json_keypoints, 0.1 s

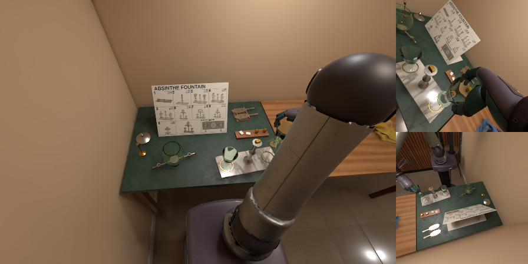R 409 -260 258, 0 1 -100, 86 50 1, 60, tips 15 9 124, 24 84 126, 6 84 125, -10 42 57, -22 41 51. Base. Camera 16 146 796, 61 -5 -79, -8 -100 0
{"arm": {"points": [408.9, -260.8, 378.2, 374.5, -279.9, 258.0, 443.6, -239.5, 258.4], "thumb": [15.1, 9.2, 124.3], "index": [24.0, 84.5, 125.7], "middle": [6.3, 83.8, 125.5], "ring": [-9.9, 42.1, 56.6], "little": [-21.8, 41.0, 51.3]}, "base": [0.0, 0.0, 0.000]}

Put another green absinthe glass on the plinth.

{"arm": {"points": [406.4, -269.6, 321.5, 378.3, -285.5, 201.4, 434.9, -252.5, 201.7], "thumb": [16.1, 22.8, 123.5], "index": [23.4, 77.2, 125.6], "middle": [6.2, 75.9, 124.3], "ring": [-10.1, 41.4, 56.8], "little": [-21.1, 40.2, 52.0]}, "base": [0.2, 0.1, 0.000]}
